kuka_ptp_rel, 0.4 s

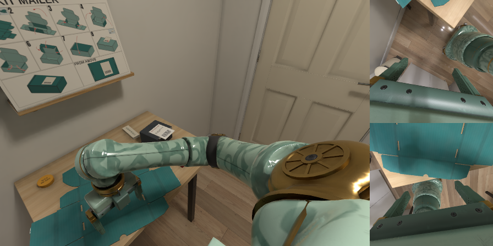R joints 51 33 -58 113 109 -136 115, 402 -149 132, 1 0 -100, 0 -100 0, 110. L joints 74 40 -86 113 105 -106 37, 403 156 129, 1 0 -100, -94 -35 -1, 110. Torso joints 389. Base. Head -50 36. Camera 104 -66 622, 52 -62 -59, -77 -64 0

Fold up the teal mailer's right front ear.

R: PTP_REL {A1 -0.01, A2 0.07, A3 -0.02, A4 0.15, A5 0.02, A6 0.00, A7 0.09}
L: PTP_REL {A1 0.03, A2 0.02, A3 -0.03, A4 0.14, A5 -0.01, A6 -0.03, A7 0.13}
SET_base({forward 45.5, left -2.6, turn_left -11.02})
